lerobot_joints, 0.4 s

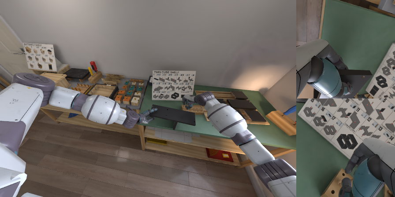R joints 45 37 -40 88 40 -56 11, 772 -222 67, 5 1 -100, 94 35 5, 3, tips 24 40 133, 27 75 135, 9 54 93. L joints 89 46 -123 116 -10 -32 -88, 618 41 122, 73 -68 -1, 1 0 100, 10, tips 21 -38 154, 29 -68 154, 6 -69 153. Torso joints 551. Base. Camera 132 14 754, 70 12 -71, 17 -99 0
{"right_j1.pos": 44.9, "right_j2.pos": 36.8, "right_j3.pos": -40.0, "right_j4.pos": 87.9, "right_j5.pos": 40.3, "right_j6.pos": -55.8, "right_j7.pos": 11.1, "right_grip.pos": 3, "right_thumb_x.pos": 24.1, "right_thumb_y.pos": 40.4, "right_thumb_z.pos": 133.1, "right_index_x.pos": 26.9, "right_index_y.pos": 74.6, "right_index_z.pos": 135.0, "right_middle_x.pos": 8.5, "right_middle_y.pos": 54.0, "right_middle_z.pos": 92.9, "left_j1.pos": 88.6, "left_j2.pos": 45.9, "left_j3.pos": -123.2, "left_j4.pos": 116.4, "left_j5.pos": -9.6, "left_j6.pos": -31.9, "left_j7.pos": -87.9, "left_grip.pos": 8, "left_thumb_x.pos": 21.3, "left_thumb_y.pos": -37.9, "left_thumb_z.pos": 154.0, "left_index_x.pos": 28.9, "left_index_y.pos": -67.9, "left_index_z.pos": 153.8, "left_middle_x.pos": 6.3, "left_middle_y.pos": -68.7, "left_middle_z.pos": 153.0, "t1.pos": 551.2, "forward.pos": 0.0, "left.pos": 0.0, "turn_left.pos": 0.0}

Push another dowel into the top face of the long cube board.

{"right_j1.pos": 44.7, "right_j2.pos": 36.7, "right_j3.pos": -40.1, "right_j4.pos": 87.1, "right_j5.pos": 41.3, "right_j6.pos": -54.9, "right_j7.pos": 10.0, "right_grip.pos": 3, "right_thumb_x.pos": 24.1, "right_thumb_y.pos": 41.0, "right_thumb_z.pos": 133.2, "right_index_x.pos": 26.9, "right_index_y.pos": 75.1, "right_index_z.pos": 135.3, "right_middle_x.pos": 8.5, "right_middle_y.pos": 53.8, "right_middle_z.pos": 93.1, "left_j1.pos": 88.6, "left_j2.pos": 46.0, "left_j3.pos": -123.2, "left_j4.pos": 116.3, "left_j5.pos": -9.6, "left_j6.pos": -31.9, "left_j7.pos": -87.9, "left_grip.pos": 0, "left_thumb_x.pos": 22.4, "left_thumb_y.pos": -52.9, "left_thumb_z.pos": 150.0, "left_index_x.pos": 29.5, "left_index_y.pos": -58.2, "left_index_z.pos": 149.7, "left_middle_x.pos": 6.6, "left_middle_y.pos": -64.2, "left_middle_z.pos": 151.1, "t1.pos": 551.3, "forward.pos": 0.0, "left.pos": 0.0, "turn_left.pos": 0.0}
